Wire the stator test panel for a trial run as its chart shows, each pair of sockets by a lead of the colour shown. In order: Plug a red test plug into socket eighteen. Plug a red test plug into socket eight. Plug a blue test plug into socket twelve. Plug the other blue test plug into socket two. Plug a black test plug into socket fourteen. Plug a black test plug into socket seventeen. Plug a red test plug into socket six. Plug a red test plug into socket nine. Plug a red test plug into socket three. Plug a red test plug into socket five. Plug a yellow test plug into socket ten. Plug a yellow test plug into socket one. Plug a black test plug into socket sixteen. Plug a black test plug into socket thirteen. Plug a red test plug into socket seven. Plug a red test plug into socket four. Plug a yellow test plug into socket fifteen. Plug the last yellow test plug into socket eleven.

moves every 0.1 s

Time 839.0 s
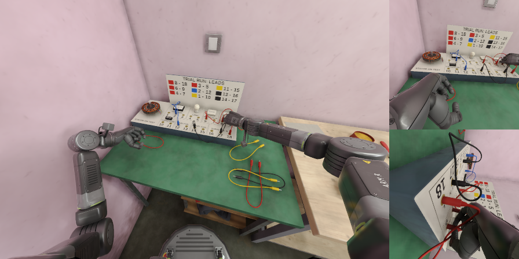C546 R555639400526555579406495534000t514536605i518556609m507545563r490543556l478542551e601580293 L440622343566575502503500400011t517472606i518434608m506456574r490460566l478461560e420633257 E500545

R504523497
R503523497
hold
hold
hold
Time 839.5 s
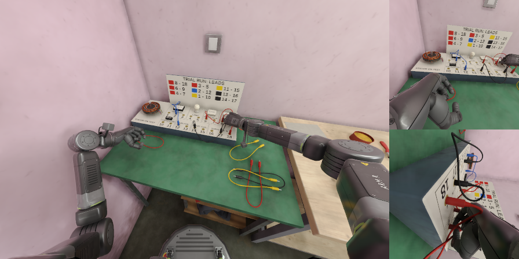C546 R555640400526555579406494534000t511537604i518557609m507545563r490543556l478542551e601582293 L440622343566575502503500400011t517472606i518434608m506456574r490460566l478461560e420633257 E500545

R500507499
R498497499t509523486
R497495500t508517490i504481486m500499503r500499502l501500501
R498496499t506505498i502495495m500499506r500499503l501498505
Rt504495502i499506499m499499510r500498508l501498507
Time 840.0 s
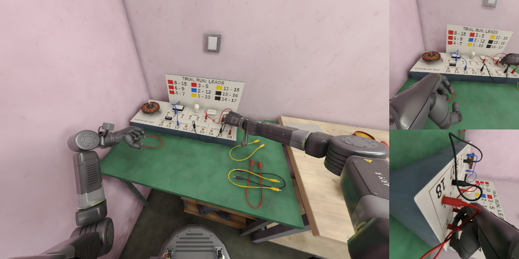C546 R554639398526557578406496534000t514536605i519557608m507544567r490542559l478540554e601578292 L439622343566575502503500400011t517472606i518434608m506456574r490460566l478461560e420633256 E500545

R498497498t504494503i499507499m499500509r500499505l501498506
Rt503494502i498507499l500499504
Rt502496500i499503500m500500502r500500502l500500502
Rt502497499
Rt501495499i499502500r500500502
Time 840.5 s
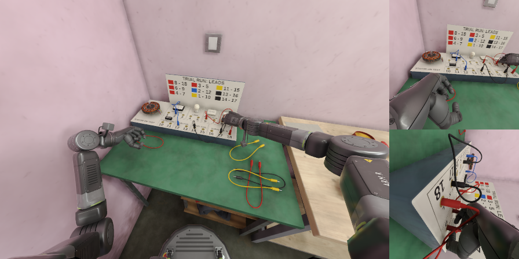C546 R554639398526556578406496534010t518529606i518564608m506544574r490541564l478539559e601578293 L439622343566575502503500400011t517472606i518434608m506456574r490460566l478461560e420633256 E500545

R499495495i500502500r500500502
R497492490t500495500i500503500
R495487484496504502500t499494500i499504500
R494483480490508505500t498497500i499504500e504463506
R494480479484512507500t498498500i499505500e499449510
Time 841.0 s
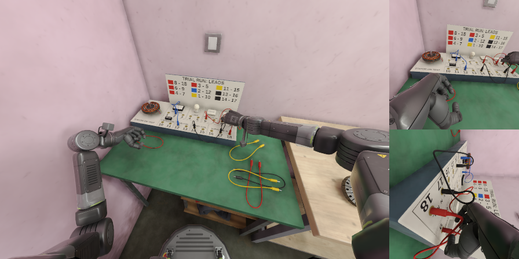C546 R552634392528564572409495541019t517522606i517569608m506543574r490541566l479540559e603572292 L439622343566575502503500400011t517472606i518434608m506456574r490460566l478461560e420633256 E500545

R496480479480515509500t499499500i499504500
R497481477478517511500t499497500i499505500
R498482477478518513500i500503500
R500483476479518514500t500495501i500505500
R501484476481518515500t500497501i500503500e506482493
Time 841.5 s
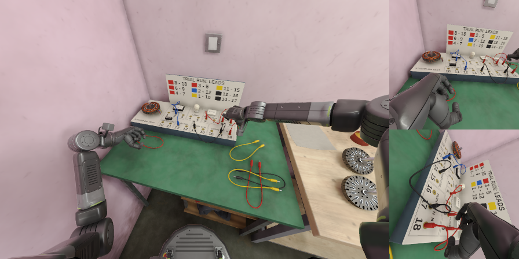C546 R552626380528589536426496567027t516518607i516576608m506543574r490541566l479540559e602549294 L439623343566575502503500400011t517472606i518434608m506456574r490460566l478461560e420633256 E500545

R502485475482517517500t499495503i499505502e513495489
R503487474482517518500i499503502e516497486
R504488474484517519500e516496485
R505490473485518520500t500502498i500498498
R505492472486518521500t500505499i500494499m500500499r500500499
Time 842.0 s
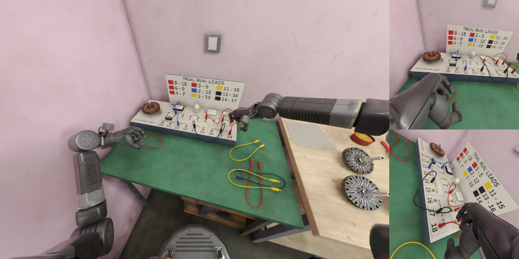C546 R552621366503600505450497587031t515515608i516578608m506543574r490541566l479540559e610547287 L439622343566575502503500400011t517472606i518434608m506456574r490460566l478461560e420633256 E500545

R505492472488517521500t501502498i501498498m501500500r500499500
R506494472489517522500t501502500i500501500m501500500
R507496472491517522500t501507497i501493497m500500498r500500499l500500499
R507497472492517523500t500501499i500497500m499500500r499500500l500499500
R506499471493517524500t501503499i501495500
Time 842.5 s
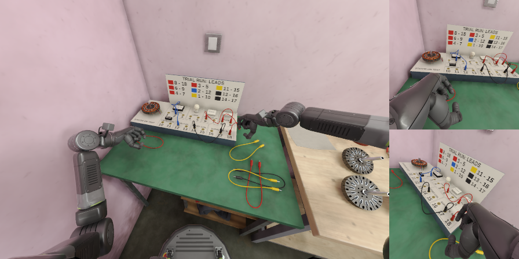C546 R554619352464593494479499598022t516521606i517572607m506543573r490540565l478539559e621552274 L439622343566575502503500400011t517472606i518434608m506456574r490460566l478461560e420633256 E500545

R506501471495517524500t500502500i500497501r500500501
R506504472496517523500i500495500e519512464
R505507478498514520500i500495500e513509471
R503509485499511516500t501503500
R500508492500506510500i500498500
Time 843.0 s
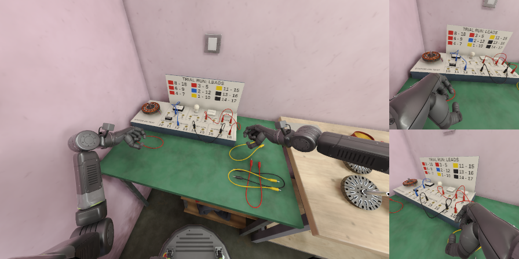C546 R555622342435576502503500600015t517525606i517567608m506543574r490540566l478539559e629557259 L439623343566575502503500400011t517472606i518434608m506456574r490460566l478461560e420633257 E500545

R499505497t501503500
Ri501496499r500500499
Rt501508497i502490496m500500497r500500497l501501498
Rt499500500i500499500m500500501r499500500l501500500
Rt500500501i499504501m500500501r500500501
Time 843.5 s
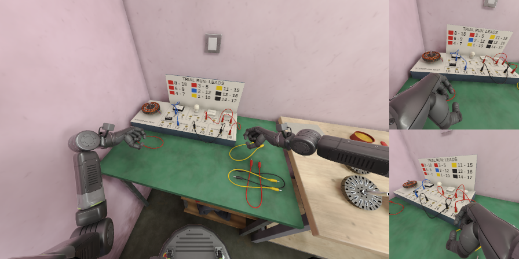C546 R555623342433574503504500600008t517530605i518562606m506543573r490540565l479539559e629558258 L439623343566575502503500400011t517472606i518434608m506456574r490460566l478461560e420633256 E500545

hold
Rt500499501 L497501503500503502500t499506501i499494500
L494505509499509504500t499511502i499489500
L491508515498516508500t498514505i498485506
L490510516498522511500t497515511i498484514
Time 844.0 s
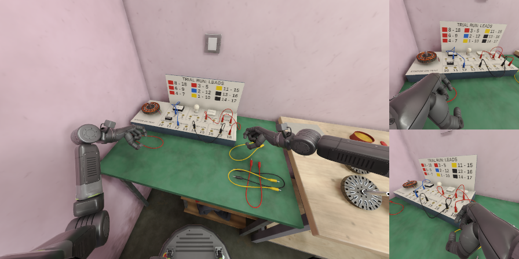C546 R555623342433574503504500600012t517528607i517566607m506543574r490540566l479539559e629558258 L437625347560579491488498401030t516484610i516421612m506456574r490460566l478461560e416630261 E500545

L489510516500525513500t499515515i499484516
L490510515501527514500t500517512i500484510
L491510515502528515500t503515506
L491511515503527514500t501508501i500493500
L491511514505527513500t499504500
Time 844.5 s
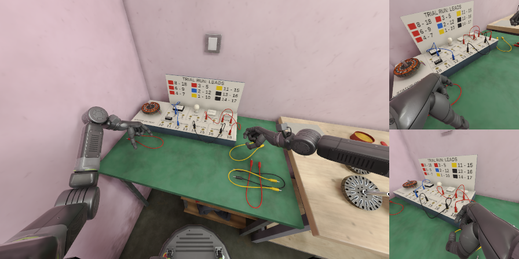C546 R555623342433574503504500600012t517528607i517566607m506543574r490540566l479539559e629558257 L432631354531591472446492416062t516505625i515400625m506456574r490460566l478461560e407617276 E500545

L492512514506527513500
L492511513508527513500
L492512513509527512500t500501500
L492512512509525511500
L493512510507520508500
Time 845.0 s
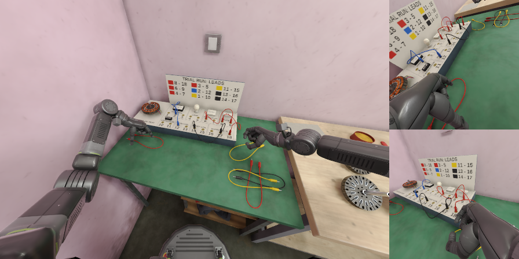C546 R555623342433574503504500600012t517528607i517566607m506543574r490540566l479539559e629558257 L427638361499597477417487446065t515508624i515399625m506456574r490460566l478461560e406607286 E500545

L495509507505514505500
L498506503
hold
L500500499501500500500
hold
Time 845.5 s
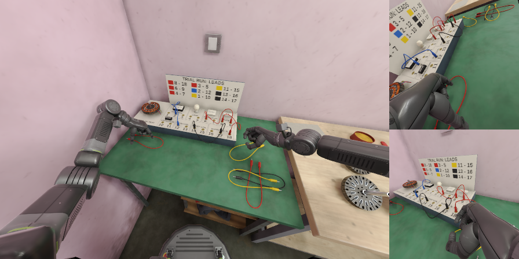C546 R555623342433574503504500600012t517528607i517566607m506543574r490540566l479539559e629558257 L426641362495598481413486453065t515508624i515399625m506456574r490460566l478461560e407606288 E500545

L499499499
hold
L499501499
L499508498
L500515498
L500518498
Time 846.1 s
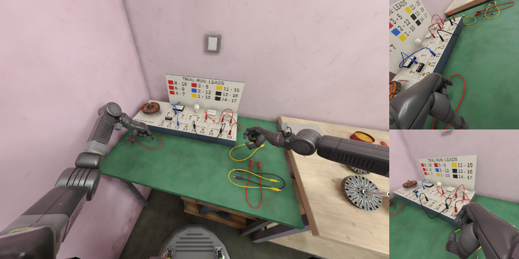C546 R555623342433574503504500600012t517528607i517566607m506543574r490540566l479539559e629558257 L426645362495598481413486453065t515508624i515399625m506456574r490460566l478461560e407607287 E500545

L500516499
L499514499
L499511499
L499509499
L500507499
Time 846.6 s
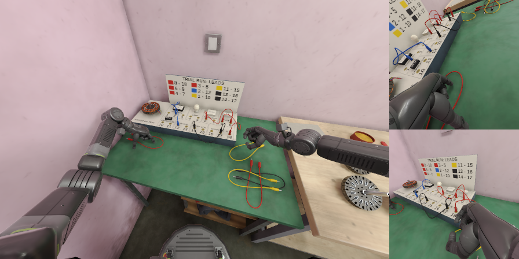C546 R555623342433574503504500600012t517528607i517566607m506543574r490540566l479539559e629558257 L425651362495598481413486453065t515508624i515399625m506456574r490460566l478461560e408608287 E500545

L500504499
hold
hold
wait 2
L503499492
L508498485500499501500
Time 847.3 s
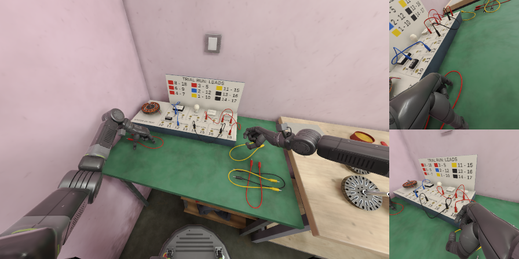C546 R555623342433574503504500600012t517528607i517566607m506543574r490540566l479539559e629558257 L426652361495598481413486453065t515508624i515399625m506456574r490460566l478461560e408609286 E500545

L511499481
L511499481500500500500
L511499481
L511499481
L511499481
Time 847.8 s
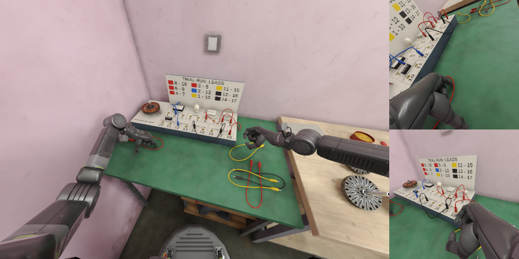C546 R555623342433574503504500600012t517528607i517566607m506543574r490540566l479539559e629558257 L432652352494598481413486453065t515508624i515399625m506456574r490460566l478461560e406616278 E500545

L511500480e502513485
L511499480
L511499481
L511499481
L512500481
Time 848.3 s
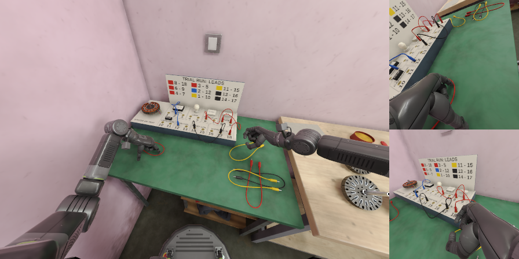C546 R555623342433574503504500600012t517528607i517566607m506543574r490540566l479539559e629558257 L437652343494598481413486453065t515508624i515399625m506456574r490460566l478461560e406621270 E500545

L515500484
L518499487
L520499489
L520499489
L520499489
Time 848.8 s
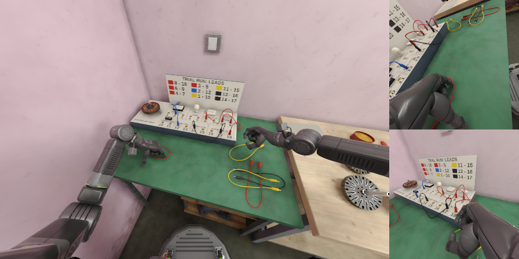C546 R555623342433574503504500600012t517528607i517566607m506543574r490540566l479539559e629558257 L446652336494598481413486453065t515508624i515399625m506456574r490460566l478461560e409625266 E500545

L520499489
L520500489
L519500489
L520499489
L520499489
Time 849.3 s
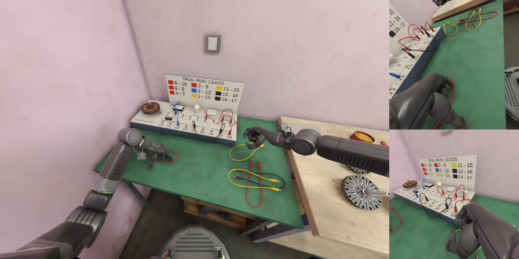C546 R555623342433574503504500600012t517528607i517566607m506543574r490540566l479539559e629558258 L456652331494598481413486453065t515508624i515399625m506456574r490460566l478461560e412628264 E500545

L519500490
L519500489
L520499489
L520499489
L520500489
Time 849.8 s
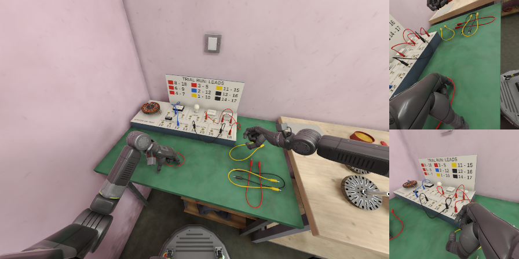C546 R555623342433574503504500600012t517528607i517566607m506543574r490540566l479539559e629558258 L466652326494598481413486453065t515508624i515399625m506456574r490460566l478461560e416630262 E500545

L519500489
L520499489e513506496
L518499490
L512495494
L504489497
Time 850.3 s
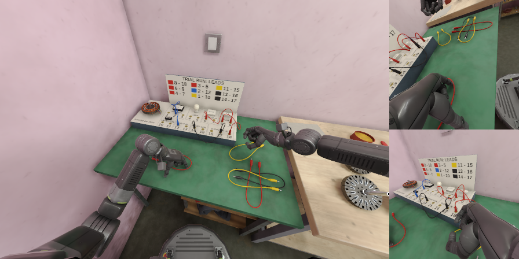C546 R555623342433574503504500600012t517528607i517566607m506543574r490540566l479539559e629558258 L475651321494598481413486453065t515508624i515399625m506456574r490460566l478461560e421632261 E500545

L500482499
L498476500
L498470500
L499465500t500498500i500504500e490487521
L500465500t500492500i500510500e481481525
